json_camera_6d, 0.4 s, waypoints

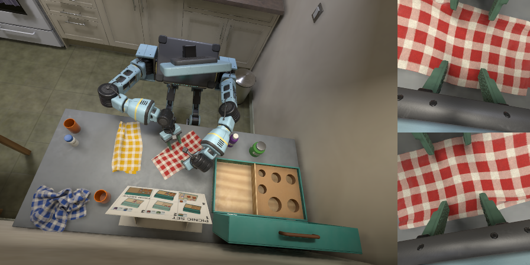R -139 71 1134, 16 71 69, -77 52 -36, 55. L -66 152 1108, -40 4 91, 77 -53 36, 55. Base. Camera 1111, 13 -43 -90
{"right": {"position": [-0.139, 0.071, 1.134], "rotation": [0.613, 0.473, -0.633, -0.774, 0.520, -0.361], "gripper": 0.055}, "left": {"position": [-0.066, 0.152, 1.108], "rotation": [-0.496, -0.848, -0.185, 0.769, -0.528, 0.359], "gripper": 0.055}, "base": [0.000, 0.000, 0.000]}

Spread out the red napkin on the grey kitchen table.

{"right": {"position": [-0.144, 0.084, 1.159], "rotation": [0.613, 0.472, -0.633, -0.774, 0.520, -0.362], "gripper": 0.055}, "left": {"position": [-0.070, 0.164, 1.134], "rotation": [-0.496, -0.848, -0.184, 0.769, -0.528, 0.360], "gripper": 0.055}, "base": [0.000, 0.000, 0.000]}
